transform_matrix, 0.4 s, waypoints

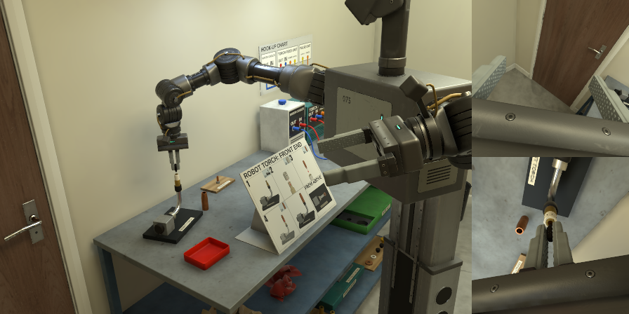R 494 -613 1078, 0 0 -100, 97 -23 0, 8. L 457 348 1438, 86 -45 -25, -46 -89 1, 110. Camera 794 858 1688, -32 -87 -37, -93 37 -6
right matrix: 0.230 0.973 0.001 0.494 0.973 -0.230 0.002 -0.613 0.002 0.000 -1.000 1.078; gripper: 0.008
left matrix: 0.230 -0.463 0.856 0.457 -0.104 -0.886 -0.451 0.348 0.968 0.015 -0.252 1.438; gripper: 0.110

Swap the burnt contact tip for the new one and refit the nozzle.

right matrix: 0.401 0.914 0.054 0.505 0.916 -0.399 -0.044 -0.586 -0.019 0.067 -0.998 1.117; gripper: 0.000
left matrix: 0.230 -0.465 0.855 0.457 -0.104 -0.885 -0.453 0.348 0.968 0.015 -0.252 1.438
